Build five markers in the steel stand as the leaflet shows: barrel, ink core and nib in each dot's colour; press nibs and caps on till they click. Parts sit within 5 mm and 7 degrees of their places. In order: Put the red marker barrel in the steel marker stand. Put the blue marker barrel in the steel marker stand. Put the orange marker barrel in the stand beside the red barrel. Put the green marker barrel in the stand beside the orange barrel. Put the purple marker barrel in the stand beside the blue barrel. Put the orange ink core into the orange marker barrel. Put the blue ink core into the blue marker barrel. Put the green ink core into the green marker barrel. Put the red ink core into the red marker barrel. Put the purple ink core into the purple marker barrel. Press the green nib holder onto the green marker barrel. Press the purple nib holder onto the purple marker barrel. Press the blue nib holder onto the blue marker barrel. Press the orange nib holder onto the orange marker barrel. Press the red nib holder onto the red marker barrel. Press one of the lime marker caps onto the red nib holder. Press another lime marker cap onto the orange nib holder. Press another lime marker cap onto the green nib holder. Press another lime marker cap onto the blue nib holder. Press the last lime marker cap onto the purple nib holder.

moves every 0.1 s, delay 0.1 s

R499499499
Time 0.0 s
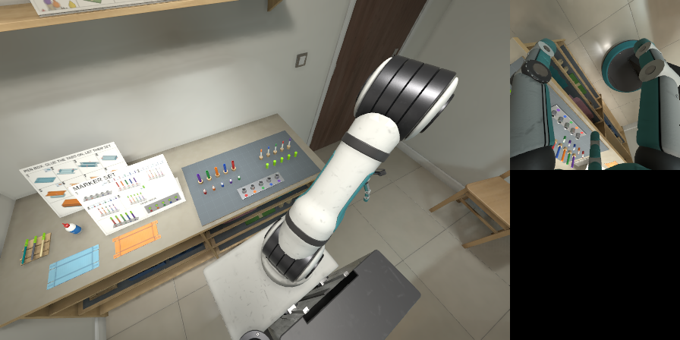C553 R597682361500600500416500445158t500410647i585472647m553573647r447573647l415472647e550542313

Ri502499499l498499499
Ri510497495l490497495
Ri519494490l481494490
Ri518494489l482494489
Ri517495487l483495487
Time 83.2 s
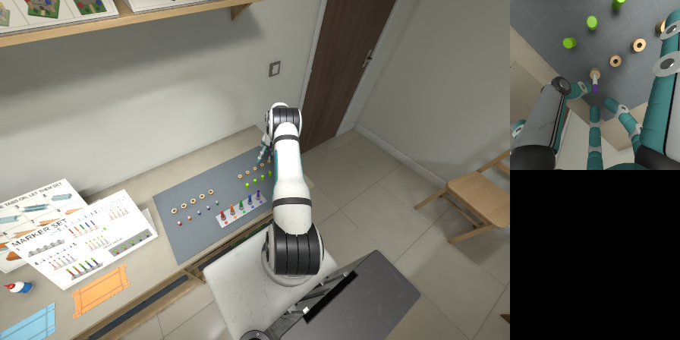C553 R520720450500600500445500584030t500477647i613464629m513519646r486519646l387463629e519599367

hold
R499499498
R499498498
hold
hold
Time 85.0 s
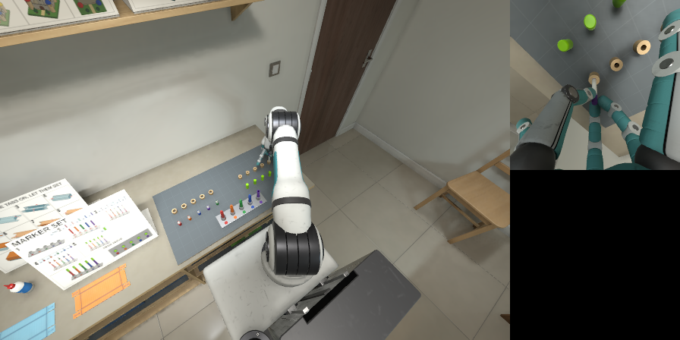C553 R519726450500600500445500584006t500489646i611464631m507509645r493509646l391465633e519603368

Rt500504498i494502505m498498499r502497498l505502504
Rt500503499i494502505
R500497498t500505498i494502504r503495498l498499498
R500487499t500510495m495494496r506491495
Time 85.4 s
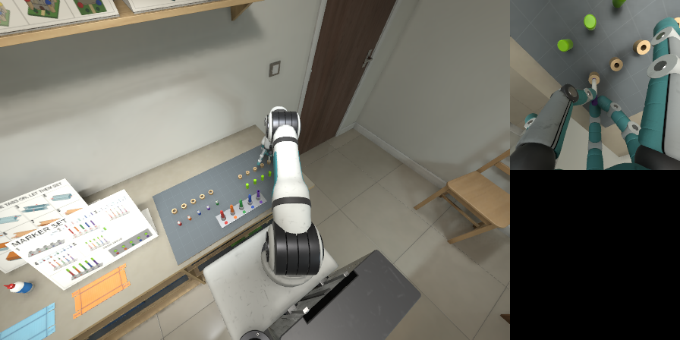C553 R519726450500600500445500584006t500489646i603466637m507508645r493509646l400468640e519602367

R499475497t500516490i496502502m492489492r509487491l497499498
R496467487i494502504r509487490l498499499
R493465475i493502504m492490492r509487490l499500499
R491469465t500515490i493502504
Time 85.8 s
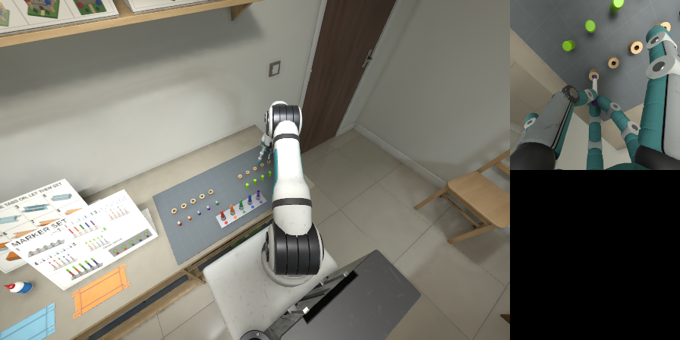C553 R518716446500600500445500584004t500491645i597469641m506507645r494508646l399467639e518588363

R489476458t500518488m490489491r510485488l502501501
R487481454t500520486i496501502m489487489r511483486l504501503
R487484452t500522484m488485488r513482485l505502503
R488486452i498501501l504501502
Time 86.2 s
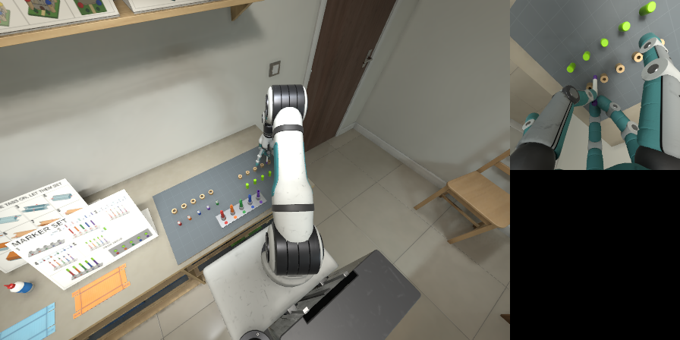C553 R513706429500600500445500584003t500491645i591470644m506507645r494508646l401468641e516569354

R488487452l501500500
R487488452l502501501
R487489452t500516489i499501501m491490492r510485489l504501502
R487490452t500515490m492491493r509487490
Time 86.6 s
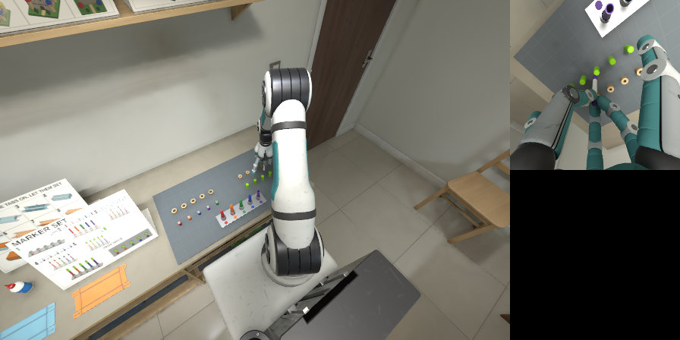C553 R508701411500600500445500584003t500491645i589471645m506507645r494508646l405469642e514559346

R488491452i499500500
R489493456r509486490l502501501
R491496463l502501501
R493499474
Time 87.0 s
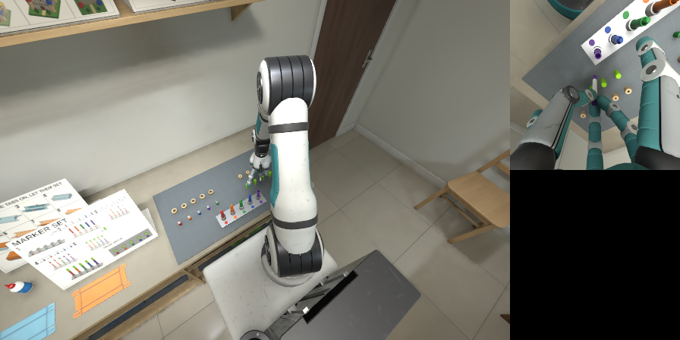C553 R502698389500600500445500584003t500491645i588471645m506507645r494508646l409470644e510548334

R496500483
R499500491
hold
hold
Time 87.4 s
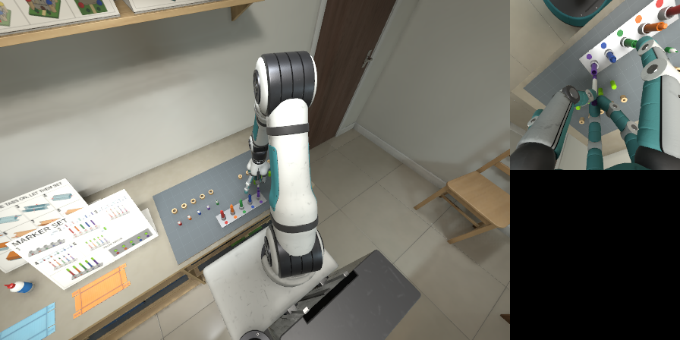C553 R501698383500600500445500584003t500491645i588471645m506507645r494508646l410471645e510547333

hold
hold
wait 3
R502509500
R503518501
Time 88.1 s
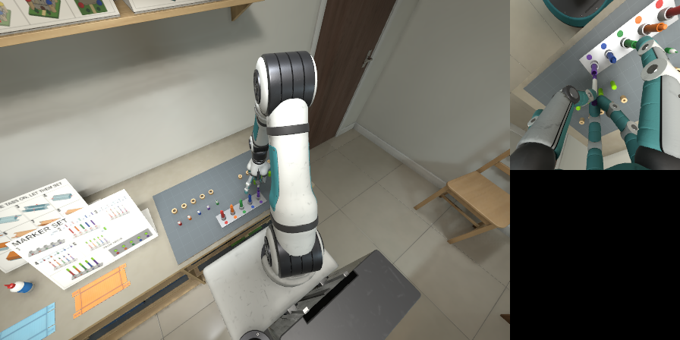C553 R501698383500600500445500584003t500491645i588471645m506507645r494508646l410471645e510548334

R502518501
R501512500
R501511499i501500500m491492493r510486489l501500500
R501514499
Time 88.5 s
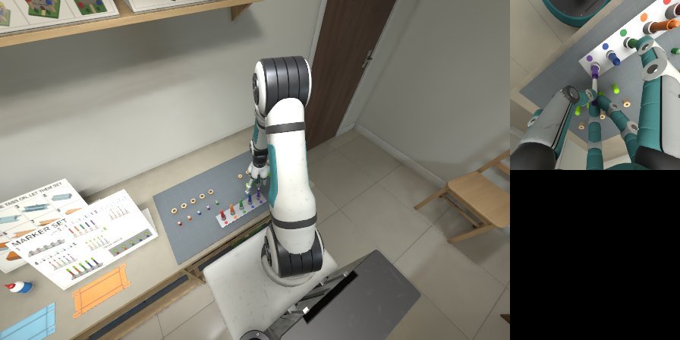C553 R501705383500600499445500584003t500491645i588471645m506507645r494508646l410471645e509552339

R500521498
R500526498
R500527497
R500525497
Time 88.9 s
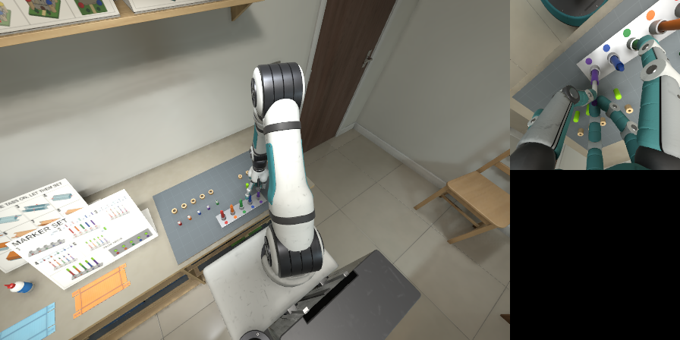C553 R501715383500600499445501584003t500491645i589471645m505507645r494508646l411471645e508559346

R500519498
R501513499
R501507499
hold
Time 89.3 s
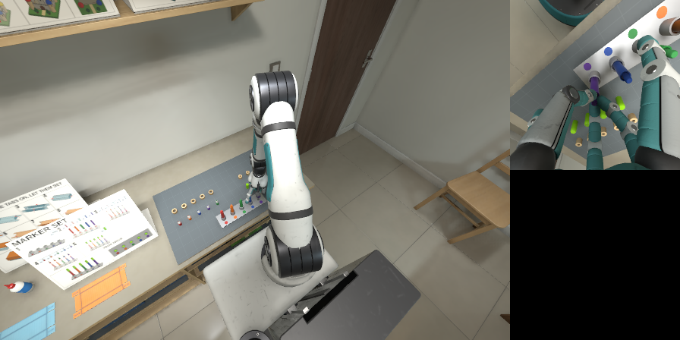C553 R501723383500600500445500584003t500491645i589471645m505507645r494508646l411471645e507564350

Rm491491492r511484487
Rt499518488m490489491r512483486
Rt500515490m492491492r510486489
Rt500505497m497497498r503495497
R501501499t500499500m500501500r500501500
hold
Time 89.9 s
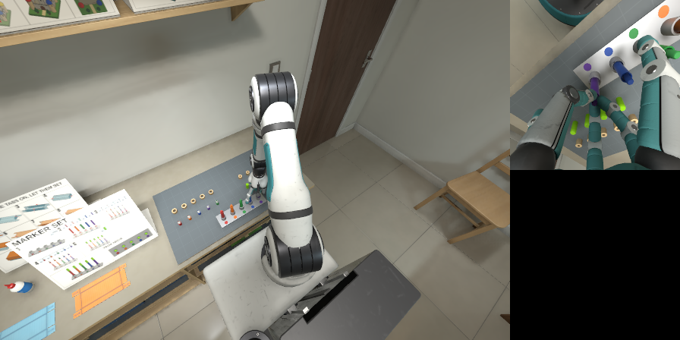C553 R501723383500600500445500584004t500491645i589471645m506508645r493509646l411471645e507564350

Rt500499500m500501500r500501500
Rt500499500m500501500r499500500
R500499500t500497500m502503500r498502500
R498490502t500492500i508497496m505507500r495506499l492498496
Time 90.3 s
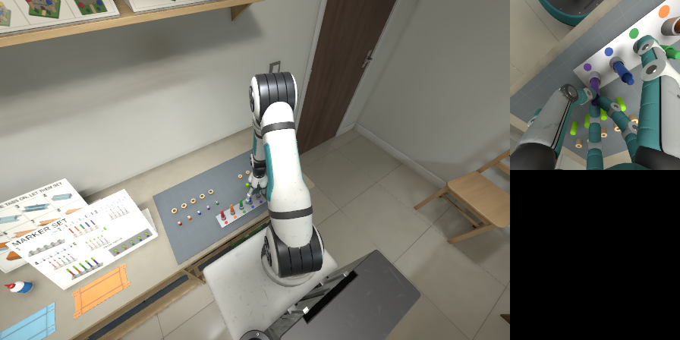C553 R501723383500600500445500584008t500489645i589471645m507509646r492510647l411471645e507564350

R494480504t500486500i513496492m507510500r494509499l485495491
R481476506t500487501i516495489m507510501r493510500l484495490
R466480506t500492501i513496491l486495490
R456490503i511496492r498504501l491497493
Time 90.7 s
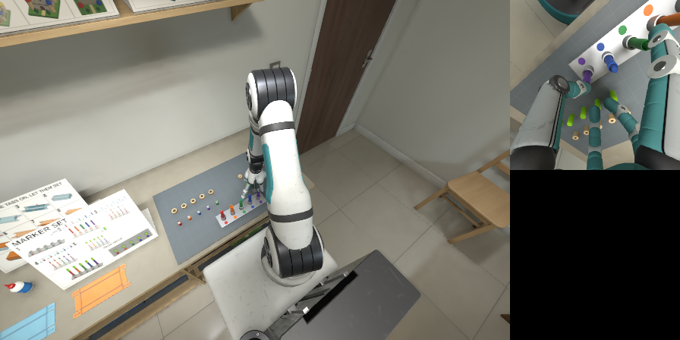C553 R495716385500600500445500584033t500475646i603467637m514519646r486519646l396466636e505560346

R453500498i507498494l494498495
R453508493l496499497
R454512491i502499498
R455515490
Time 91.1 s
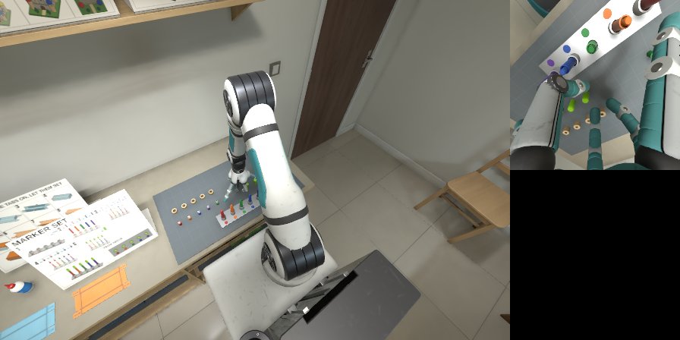C553 R473717383501600500446501584037t500473646i609465632m515521646r485522646l388464630e491563344

R457517488
R458519487
R459520487l498499498
R464519488
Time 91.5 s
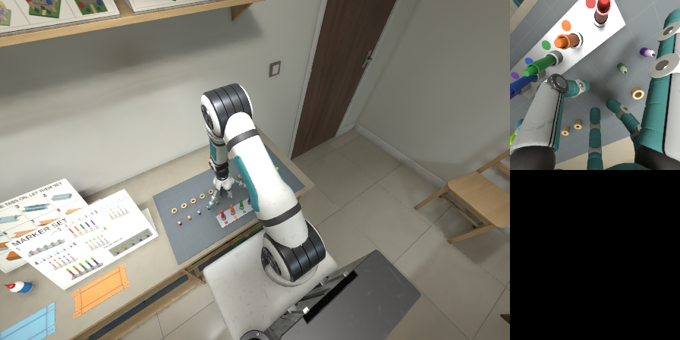C553 R454726378501600500445501584037t500473646i613463629m515521646r485522646l388464630e478571343

R471517490
R480513493
R488509495
R495505497
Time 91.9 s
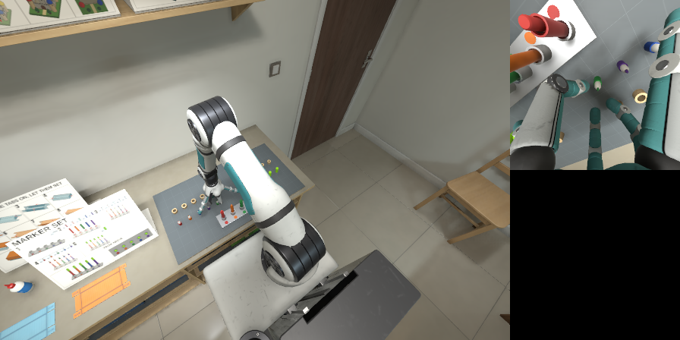C553 R444732375501600500445501584037t500473646i613463629m515521646r485522646l387463629e471577342

R499501499
hold
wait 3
R502499500
hold
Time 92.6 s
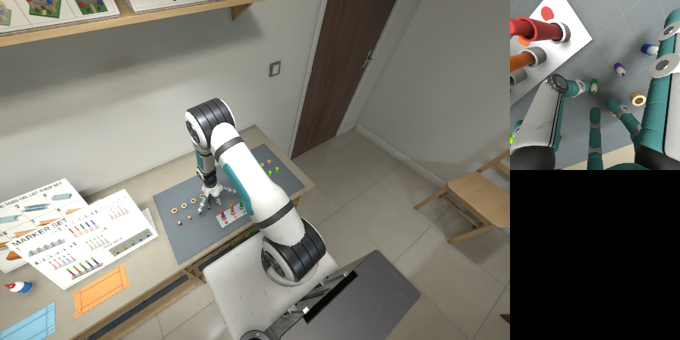C553 R443733375500600500445500584037t500473646i613463629m515521646r485522646l387463629e470577342

hold
hold
R501512500t500503500m498498500r502497500
R501524500t500507500m496495500r504494500
R501527500t500510500m494492500r505492500
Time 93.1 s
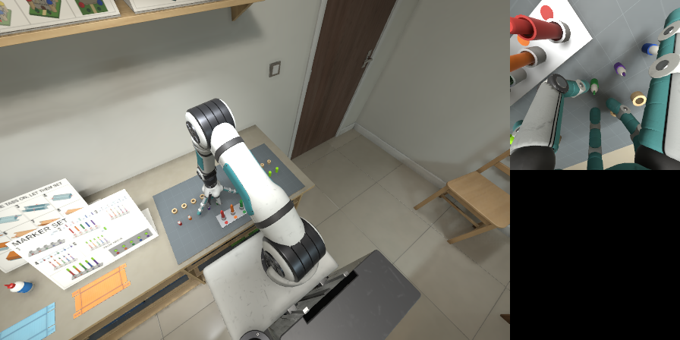C553 R443734375500600500445500584036t500474646i613463629m515521646r485521647l387463629e470579343

R501521500t500511500m494491500r506491500
R501511499t500505500m498497500r502497500l501500500
R501503499t500507496i499501501m496494496r505494496l502501502
R501499500t500515491i496502504m491488492r509488492l504502504
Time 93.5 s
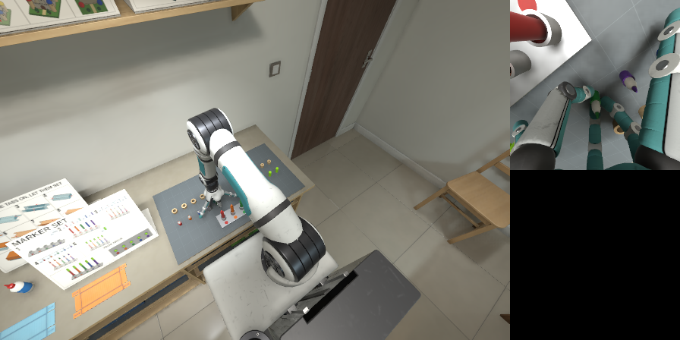C553 R444744375500600499445501584015t500485647i613463629m509513647r490513647l387463629e468587345

Rt500523485i494502506m487483487r513482487l506502505
Rt500523484i493502506m488483487r512483487l506502505
Ri493502506l506502505
Ri494502504l506502505
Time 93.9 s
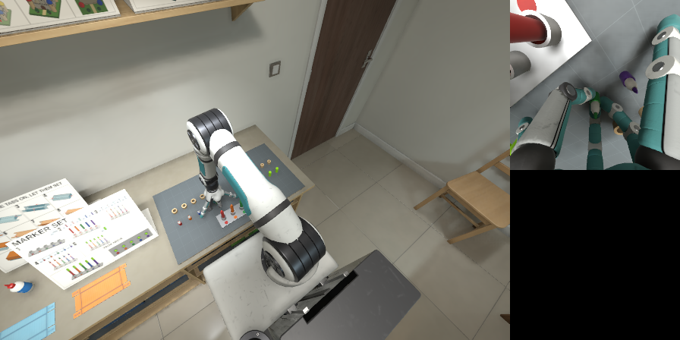C553 R444744375500600500445500584009t500488645i606466636m508510645r493510645l394466635e468587345

Ri496501503l506502504
R501497500i496501503l506502504
R501486500i495502503l505501503
R503473500i499501501l506502504
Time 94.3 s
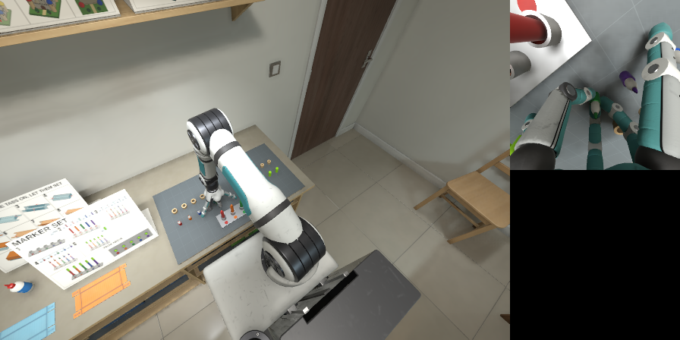C553 R444743375500600500445500584009t500488645i600467640m508510645r492510645l401468640e468585345

R510462498i499500500r512483487
R519457496i499500501
R530458493
R538464492
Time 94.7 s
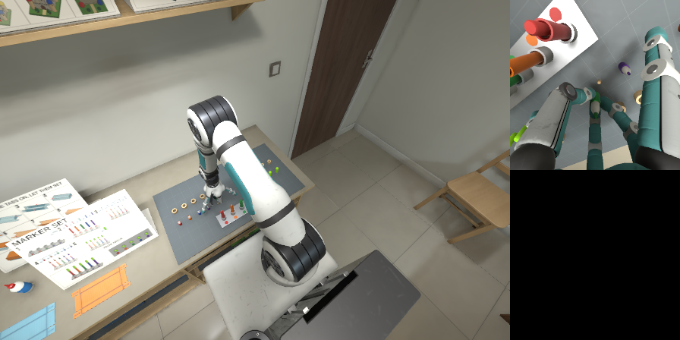C553 R449727374500600500445500584009t500488645i598468641m508510645r493510645l406470643e476569340

R544470491i502499499
R546475490
R543482491
R538488492
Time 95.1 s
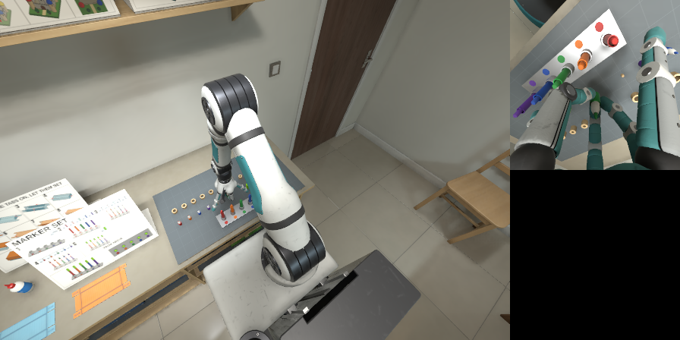C553 R467715370500600500445500584009t500488645i598468641m508510645r493510645l406470644e488557337

R529494494
R519498496
R510500498
hold
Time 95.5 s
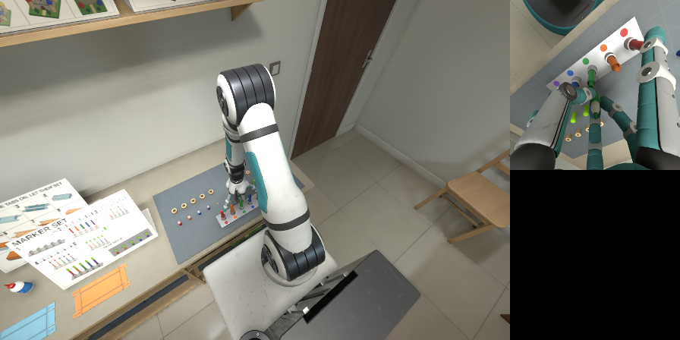C553 R477713368500600500445500584009t500488645i598468641m508510645r493510645l406470644e493554336

R501499499
hold
hold
hold
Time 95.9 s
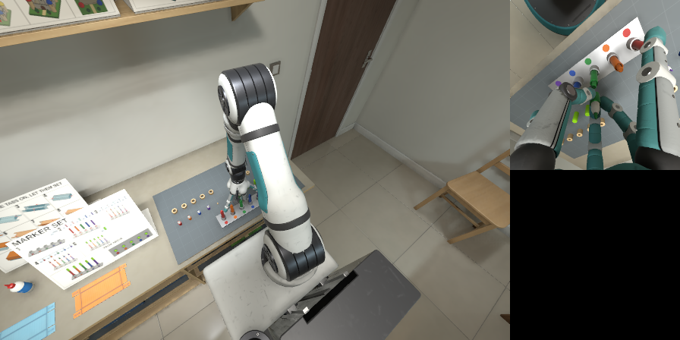C553 R478713368500600500445500584009t500488645i598468641m508510645r493510645l406470644e493554336

R502508499
R502516498
R502516498
R501512499
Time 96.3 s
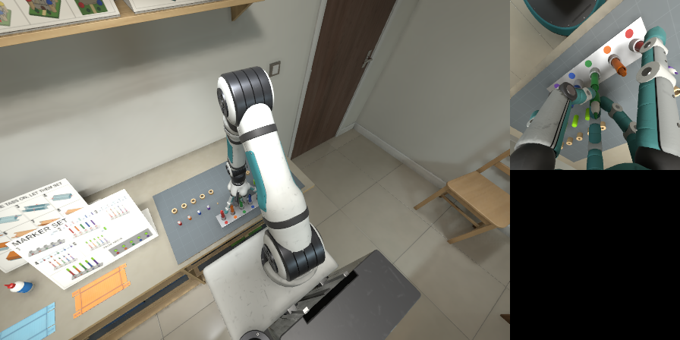C553 R478718368500600500445500584009t500488645i598468641m508510645r493510645l406470644e491558340

R501510499
R501511499
R502512499
R502512499
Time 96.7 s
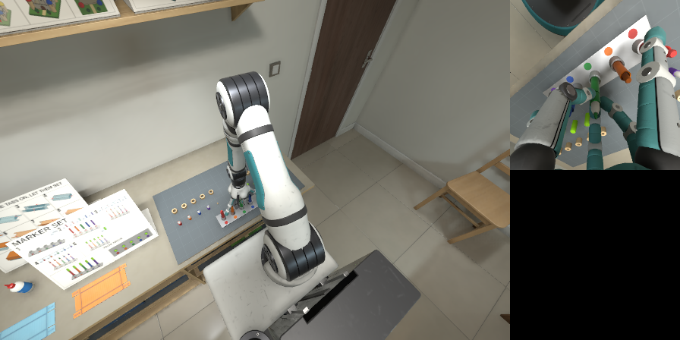C553 R478722368500600500445500584009t500488645i598468641m508510645r493510645l406470644e490562343

R502510498
R501508499
hold
hold
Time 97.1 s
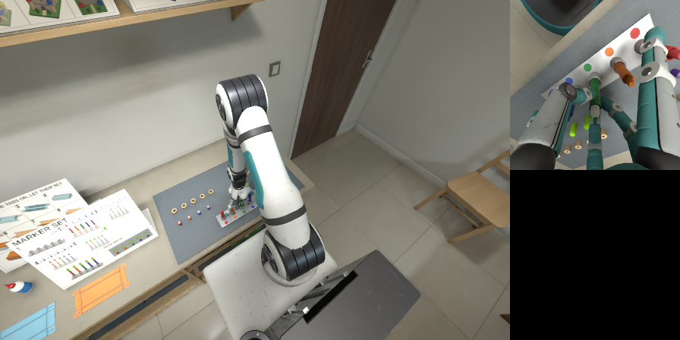C553 R478724368500600500445500584009t500488644i598468641m508510645r492510645l406470644e490563344

R501500498t500516489i501500499m491487491r510487490
R502499498t500506497m497495497r503495497
R502499499t500499500i501500500m500500499r499500500
Rm500501500
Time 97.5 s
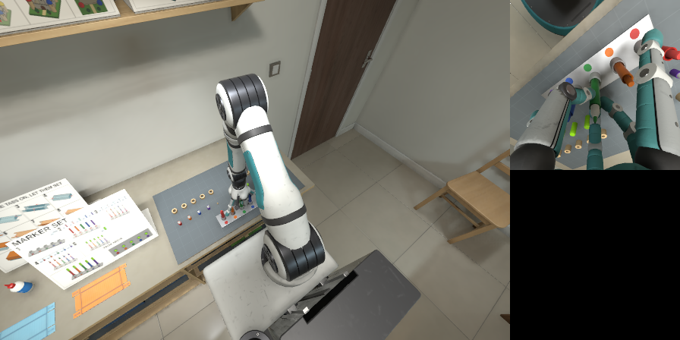C553 R478724367500600500445500584012t500487645i596469643m508511645r492511646l406470644e490563343

Rt500500499r500500499
Rt500500499m500501500r500501500
Rt500498500m502502500r499502500
R501498499t500492500i505498497m505506500r495507500l494498496
R501487500t500487501i510497493m507509500r493509500l490497493
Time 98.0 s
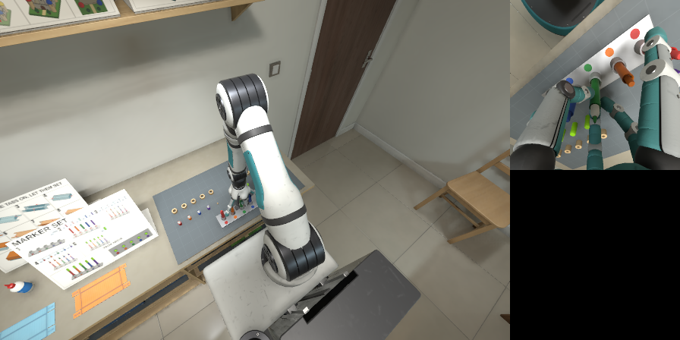C553 R478724367500600500445500584016t500484645i598468641m510513645r491513646l406470644e490563343

R498476500t500491501m505507501r495507501l486495490
R489473499t500496501i504499497r497504501l489496491
R477479499t500499501i504499497m501502501l491497493
R464494500i504499497
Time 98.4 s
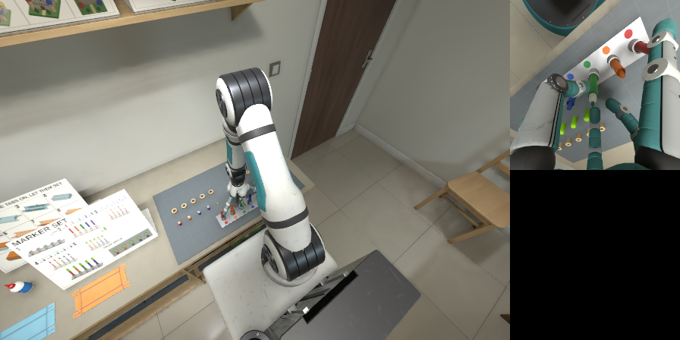C553 R475715367500600500445500584036t500474646i606466636m515520646r485521646l392465634e489556336

R455509500i504499496
R452517500i504498496l496499496
R452518500i505498496
R453519499l496499496
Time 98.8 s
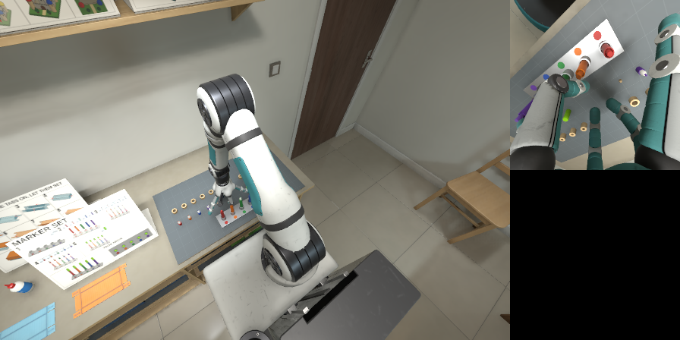C553 R455719368501600500445501584037t500473646i610464632m515521646r485521646l390464632e477563336

R455521499l497499498
R460521500
R468519500l498499498
R479516500
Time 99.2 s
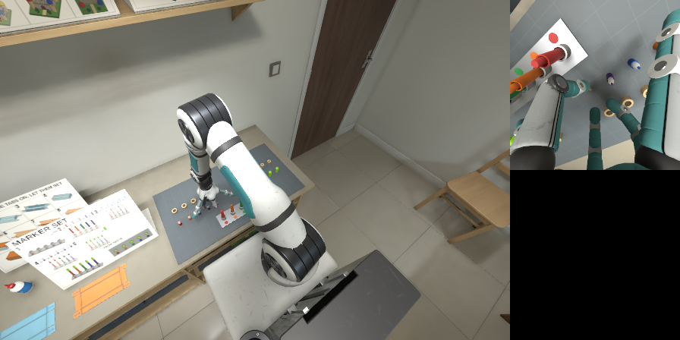C553 R437728368501600500445501584037t500473646i612464630m515521646r485521646l388464630e466574336

R489512499
R497506499
R500501500
hold
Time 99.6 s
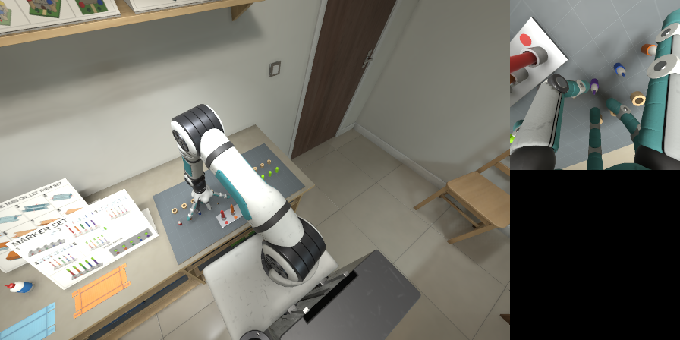C553 R432732367501600500445501584037t500473646i612464630m515521646r485521646l387463629e464578336

hold
R501513500t500503500m499498500r502498500
R501525500t500507500m497495500r504495500
R502527500t500509500m495493500r505493500
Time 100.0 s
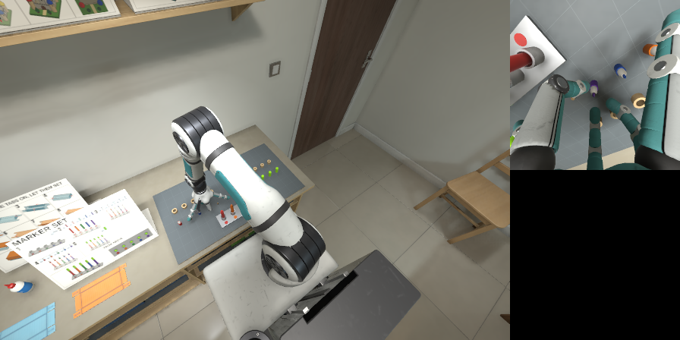C553 R432737368500600500445501584034t500475646i612464630m515520646r485520646l387463629e463580337

R501520500t500510500m493491500r506491500
R501511500t500504500m496495500r503495500
Rt500507497i500500499m496495497r504495497l501501501
Rt500516491i498501502m492489492r508489492l504501503
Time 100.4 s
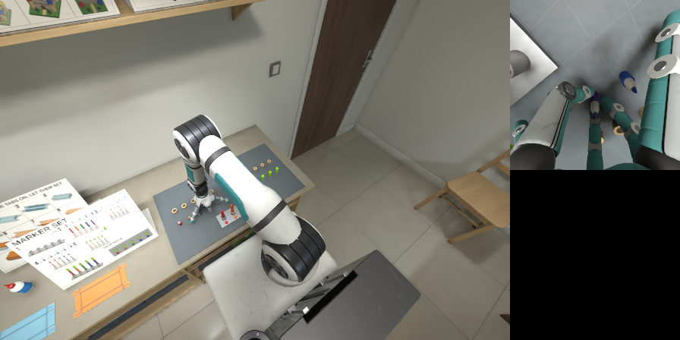C553 R432744368500600500445500584014t500485646i611464631m509512646r491512646l388463629e461588339

Rt500524484i495502504m488484487r512483487l506502505
R501499500t500523484i494502505m489484488r512483487l506502505
Ri494502505m489485488l506502505
Ri494502505l506502505
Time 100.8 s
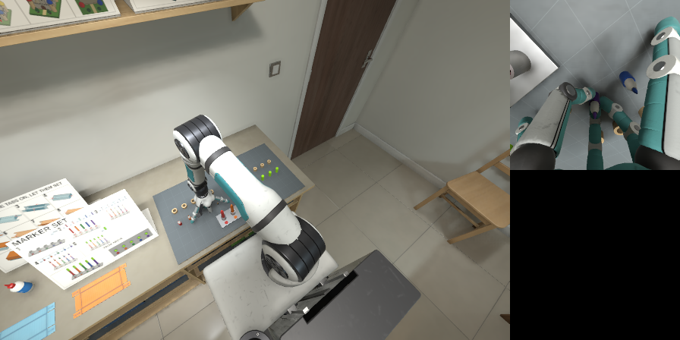C553 R432744368500600500445500584009t500487645i605466636m507510644r493510645l394466635e461588340

Ri495502504l506502504
R501497500i497501502l506502504
R501486500l506502504
R503474501l507502504
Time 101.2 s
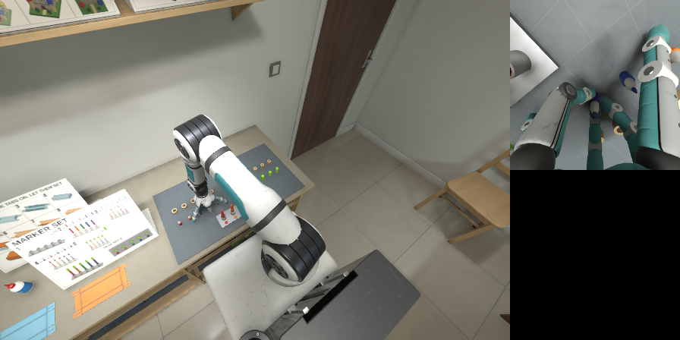C553 R432742368500600500445500584009t500487645i598468641m507510644r493510645l402468640e461586339

R514465502
R526462505l505502502
R536464508l504502502
R543470509
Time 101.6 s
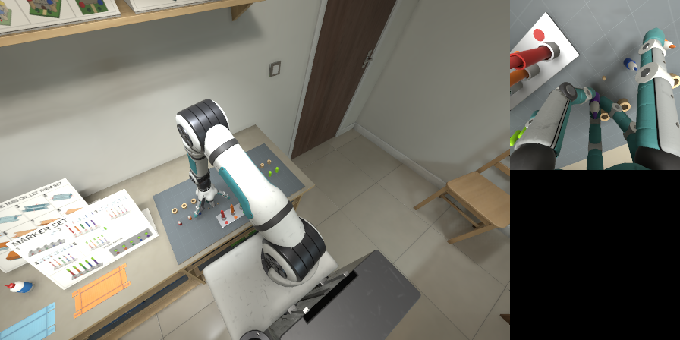C553 R441727370500600500445500584009t500487645i597469642m507510644r493511645l408470644e470572338

R547476510
R548480511
R549483511
R550484510
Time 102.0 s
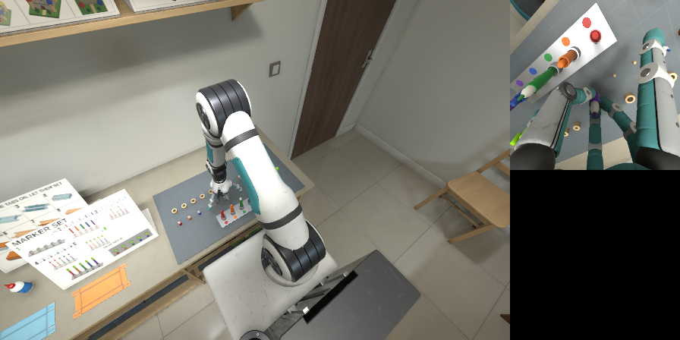C553 R461718374500600500445500584009t500487645i597469642m507510644r493511645l410471645e484562339

R551486511
R551487511
R551489511
R550492510
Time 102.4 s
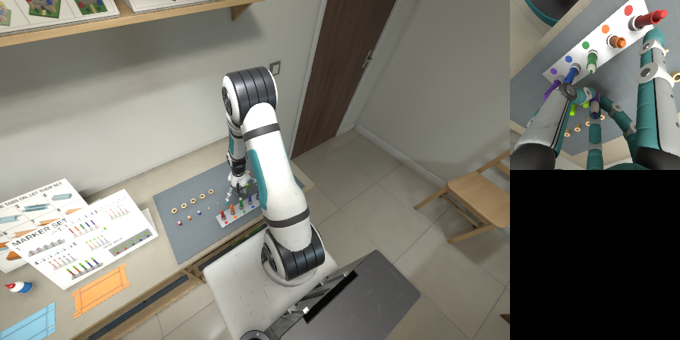C553 R483713379499600500445500584009t500487645i597469642m507510644r493511645l410471645e497557341

R545495510
R539498508
R528502505
R517504503
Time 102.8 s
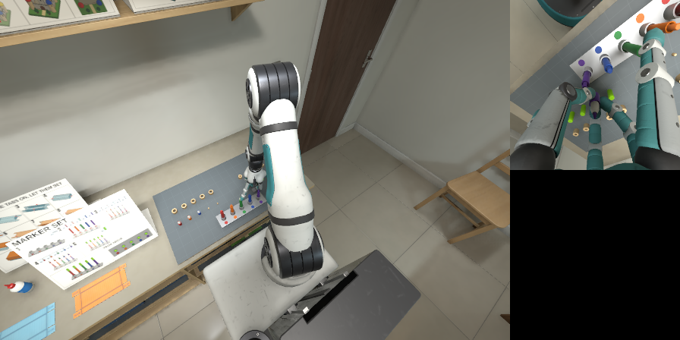C553 R499712383499600499445500584009t500487645i597469642m507510644r493511645l410471645e507556343

R508503501
hold
hold
hold
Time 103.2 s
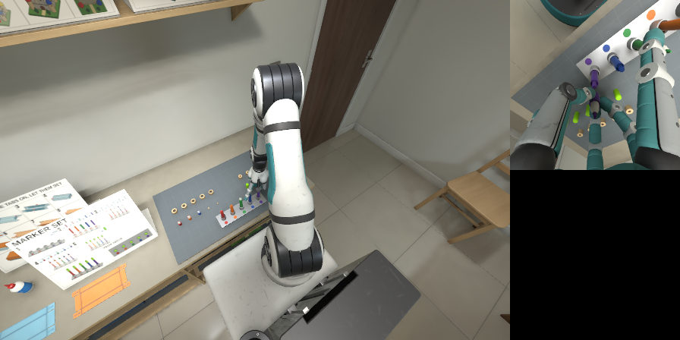C553 R501713383500600500445500584009t500487645i597469642m507510644r493511645l410471645e508557343

hold
hold
R500499499t500523484m489486489r510483488l501500500
hold
R500499499
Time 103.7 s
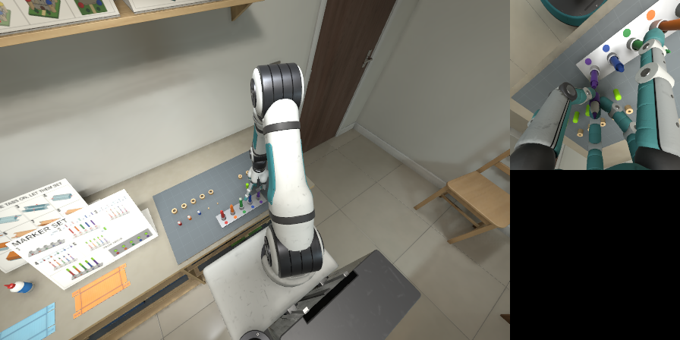C553 R501713383500600500445500584009t500488645i597469642m507510644r492511645l411471645e508557343

hold
hold
R501509499
R502517498
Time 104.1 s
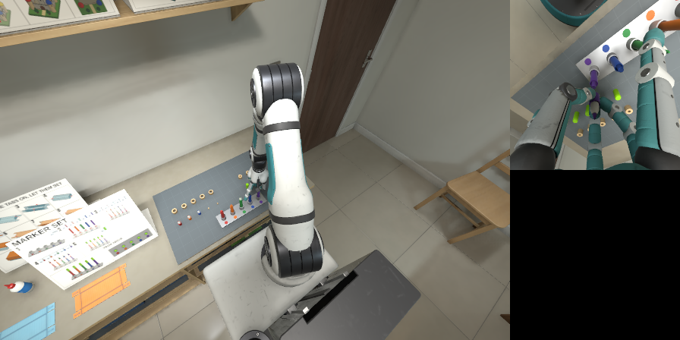C553 R501714383500600500445500584009t500488645i597469642m507510644r492511645l411471645e508558344

R502517498
R501511500
R501510499m490485489r512483487
R500511499
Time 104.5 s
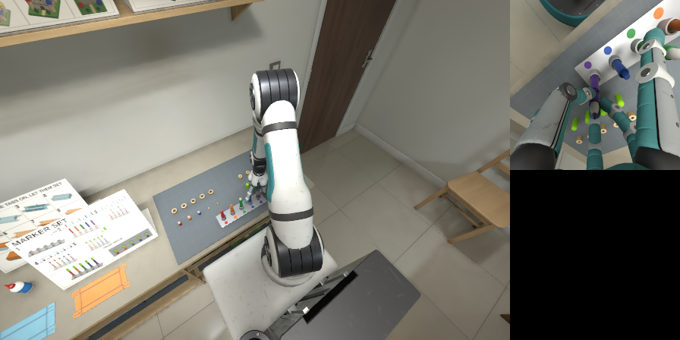C553 R501720383500600500445500584009t500488645i597469642m507510644r492511645l411471645e507562348

R500513498
R500512498
R501511498
Rm489484488
